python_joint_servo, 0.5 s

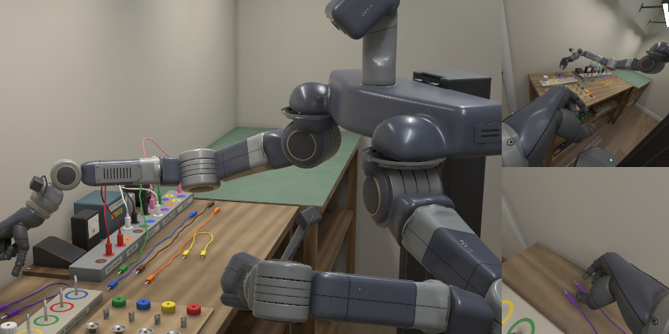R joints 42 72 -69 46 72 -50 24, 716 -331 95, 12 41 -91, 95 -32 -2, 13, tips 15 27 125, 15 67 125, 6 43 74, -10 40 66, -21 39 60. L joints 89 72 -80 97 143 -94 -20, 305 241 242, -56 -60 -56, -63 75 -17, 14, tips 15 -26 124, 15 -67 125, 7 -44 74, -10 -40 66, -21 -39 59. Torso joints 591. Base. Camera 611 1249 681, -26 -94 -24, -96 26 0
right.servo_j([0.733, 1.254, -1.204, 0.810, 1.260, -0.873, 0.423])
right.gripper.move(0.013)
right.move_thumb(0.015, 0.027, 0.125)
right.move_index(0.015, 0.067, 0.125)
right.move_middle(0.006, 0.043, 0.074)
right.move_ring(-0.010, 0.040, 0.066)
right.move_little(-0.021, 0.039, 0.060)
left.servo_j([1.561, 1.252, -1.401, 1.687, 2.489, -1.642, -0.351])
left.gripper.move(0.014)
left.move_thumb(0.015, -0.026, 0.124)
left.move_index(0.015, -0.067, 0.125)
left.move_middle(0.007, -0.044, 0.074)
left.move_ring(-0.010, -0.040, 0.066)
left.move_little(-0.021, -0.039, 0.059)
torso.move(0.591)
base.move(0.000, 0.000, 0.000)

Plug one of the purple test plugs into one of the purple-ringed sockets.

right.servo_j([0.809, 1.078, -1.238, 0.959, 0.841, -0.656, 1.102])
right.move_middle(0.006, 0.043, 0.073)
right.move_little(-0.021, 0.039, 0.059)
left.servo_j([1.560, 1.252, -1.401, 1.686, 2.489, -1.643, -0.351])
left.gripper.move(0.013)
left.move_thumb(0.016, -0.027, 0.124)
left.move_middle(0.007, -0.044, 0.073)
